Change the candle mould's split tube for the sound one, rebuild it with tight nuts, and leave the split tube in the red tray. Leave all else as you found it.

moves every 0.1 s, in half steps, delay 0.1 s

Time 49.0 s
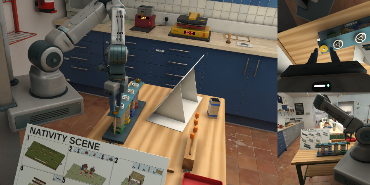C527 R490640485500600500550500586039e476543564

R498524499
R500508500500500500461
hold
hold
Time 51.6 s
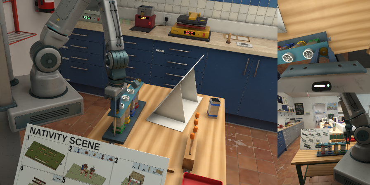C527 R491644485500600500470500405027e461515529

R497496497498384499500
R497496497498386499500e482488468
R497496497498386499500
R497496497498386499500
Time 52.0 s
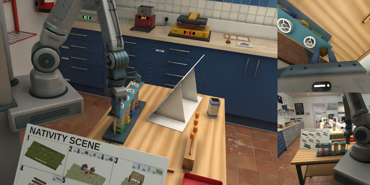C527 R491644485500600500561500421027e457511519

R497496497498386499500
R497496497498386499500
R497496497498386499500
R497496495498386499500
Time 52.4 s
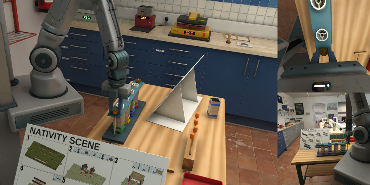C527 R491644486500600501600500492027e454509512

R497496495498384499500
R497496495498384499500
R497496495498386499500e480494459
R497496495498390499500e474494445
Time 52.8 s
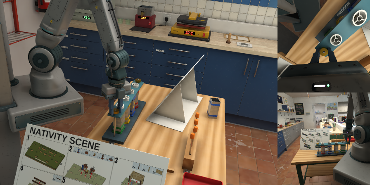C527 R491644486499600500578500562027e453509507

R497496495498408499500
R497496495498430499500
R497498495498440499500
R497498495500448500500
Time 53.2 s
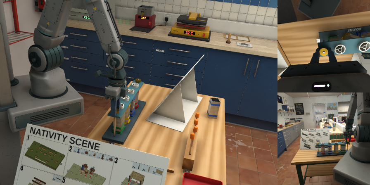C527 R491644486500600500526500596027e448508496

R497496495500468500500
hold
hold
R497496495500502500512
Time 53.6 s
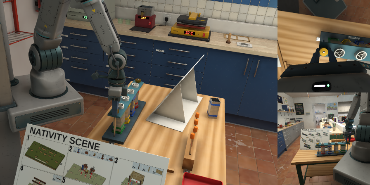C527 R491644486500600500506500600027e445510487

hold
hold
Re498502493
R501502502
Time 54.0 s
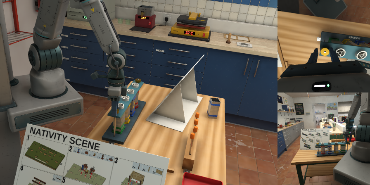C527 R490643485500600500507500600039e444509487

hold
hold
R499500502500530500500e496502493
R498500499500576500500
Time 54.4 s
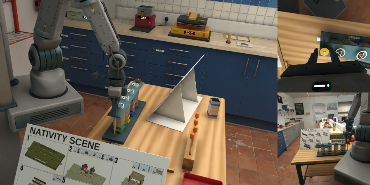C527 R491643485500600500515500599039e444510485

R498500499500606500500
R501500502500614500500
R502500501500616500500
R499500498500616500500
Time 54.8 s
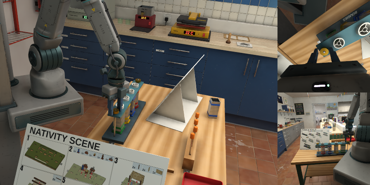C527 R490644485500600500575500566039e445509489

R498498499500616500500
R500498500500616500500
R502500501500616500500
R500502500500614500500
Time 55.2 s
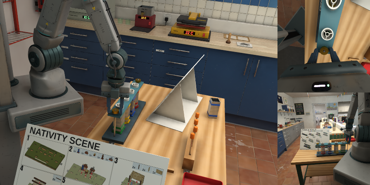C527 R490643485500600500599500487039e447508494

R500500500501614498500
R500500500501616498500
R500500500500616500500
R500500500502614501500
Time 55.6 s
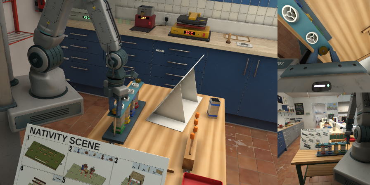C527 R490644485501600500555499417039e449508499

R500498500502614501500
R500500500500616500500
R499500502500616500500
R499500502500616500500
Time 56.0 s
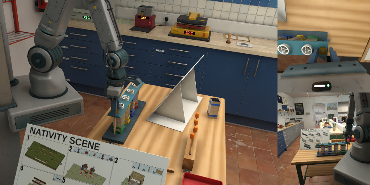C527 R490643485500600499474499403039e450508504

R500500500502614501500
R502500501502614499500
R500500500501616498500
R498500499500616500500
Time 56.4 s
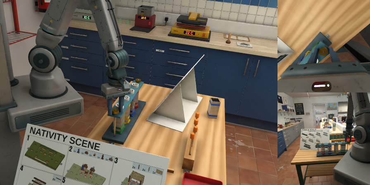C527 R490643485500600500410500456039e452509509

R500500500502616501500
R502500501502614501500
R500500500500614500500
R500500500500616500500
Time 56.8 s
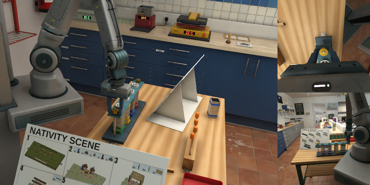C527 R490643485500600500412500548039e455510516

R500500500500616500500
R500500500500614500500e513508528
R499500502500614500500
R500500500502616501500
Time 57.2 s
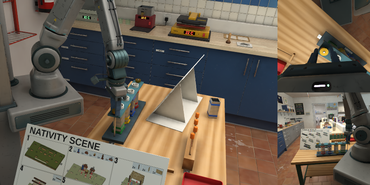C527 R490643485500600500478500598039e458512523

R502500501500616500500
R500500500500614500500e523524554
R500500500500584500500
R500500500501540498461
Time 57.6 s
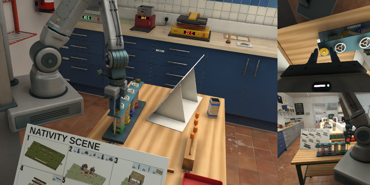C527 R490643485500600500548500588039e461515531

hold
R498500499500500500500
hold
hold
hold
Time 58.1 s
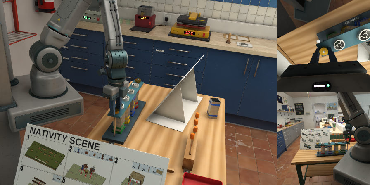C527 R491643485501600500556500583029e462516533

hold
R499500498499470502500
R499500498498424501500
R499500498498394499500
R499500498498384499500
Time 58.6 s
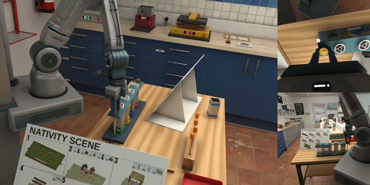C527 R491643485500600500514500599029e460514528

R499500498498382499500
R499500498498382499500
R499500498498384499500
R499500498498384499500
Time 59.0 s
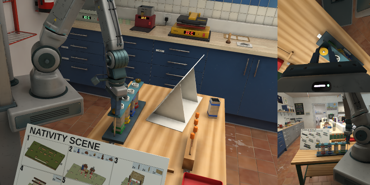C527 R491643485500600500443500582028e457511521

R499500498498382499500
R499500498498382499500
R499500498498384499500
R499500498498384499500
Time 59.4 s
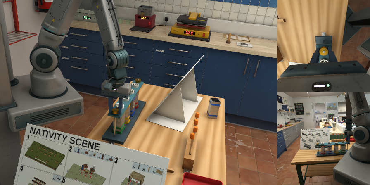C527 R491643485500600500401500512028e455510515

R499500498498382499500
R499500498498382499500
R499500498498382499500
R499500498498384499500
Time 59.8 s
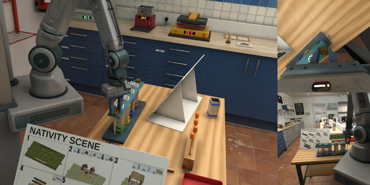C527 R491643485500600500433500425028e452508508

R499500498498384499500
R499500498498382499500
R499500498498382501500
R501500498498384501500
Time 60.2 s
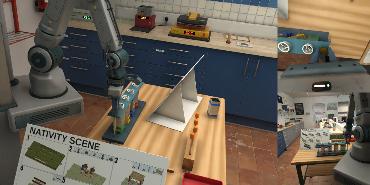C527 R491643485500600500512500401028e450508503

R501500498498384501500
R501500498498384499500
R501500498498384499500
R500500500498384499500
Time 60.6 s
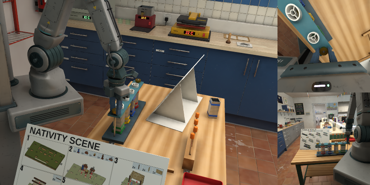C527 R491643485500600500576500435028e449508500

R500500500498384499500
R500500500498384499500
R500500500500384500500
R500500500500384500500
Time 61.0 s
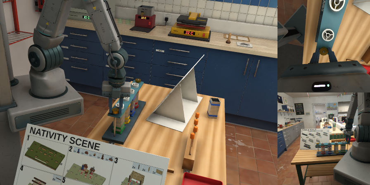C527 R491643486500600500599500515028e447508495

R500500500500384500500
R500500500500384500500
R500500500500386500500e488504468
R498500499500386500500e485508455
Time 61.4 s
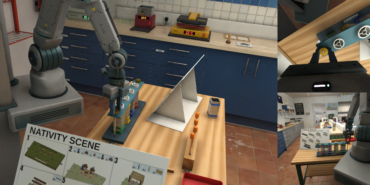C527 R491643486500600500554500584028e445509490

R498500499500414500500e485510455
R498500499498460499500
hold
hold
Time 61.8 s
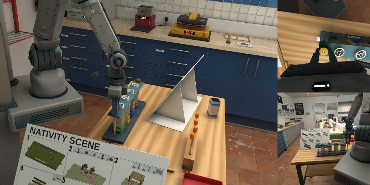C527 R491643486501600500507500600028e443510482

R498500499499500502511
Re498502491
hold
hold
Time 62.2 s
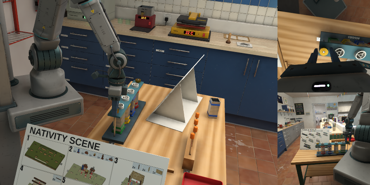C527 R491643486500600500507500600039e443511482

hold
hold
R501500498500512500500e498502493
R500500500500552500500
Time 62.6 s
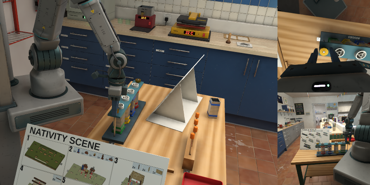C527 R491643485500600500510500600039e442511481

R500500500501594498500
R501500502501612498500
R502500501500616500500
R501498498500616500500
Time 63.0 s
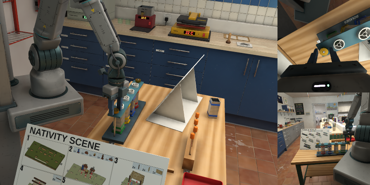C527 R491643486500600500575500566039e444509487

R500498500500616500500
R498500501500614500500
R500500500500614500500
R501500498501616498500
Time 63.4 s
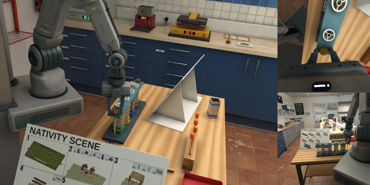C527 R491643485500600500600500498039e446509491

R500500500501616498500
R500500500502616501500
R500500500502614501500
R500500500500614500500
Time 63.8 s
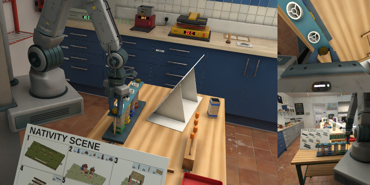C527 R491643485500600500555500417039e448508497

R500500500500616500500
R500500500500616500500
R500500500502614501500
R500500500502614499500
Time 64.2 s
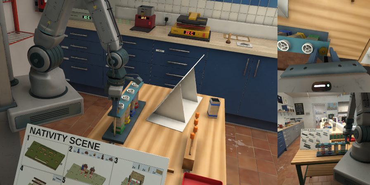C527 R491643485500600500474500403039e450508502

R500500500500616500500
R500500500500616500500
R500500500500616500500
R498500499500616500500
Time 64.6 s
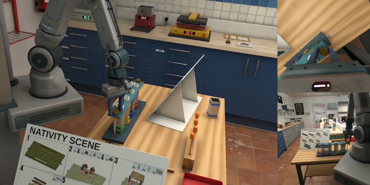C527 R491643485500600500415500447039e451508506

R500500500502614501500
R499500502502614499500
R500500500501616498500e505502518
R500500500500616500500
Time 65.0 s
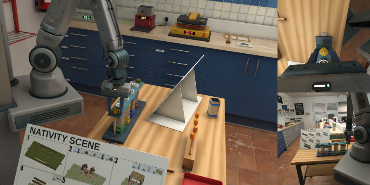C527 R490643485500600500408500539039e453509512

R500500500500614500500
R500500500500614500500
R500500500502616501500
R500500500502616501500
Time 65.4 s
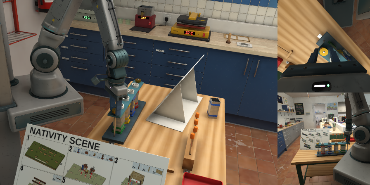C527 R490643485500600500468500595039e456510518

R500500500500614500500
R500500500500614500500
R500500500500604500500
R500500500500564500500
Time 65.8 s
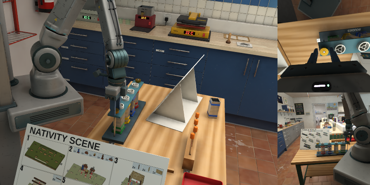C527 R490643485500600500540500592039e458512524

R500500500500522500460
hold
hold
hold
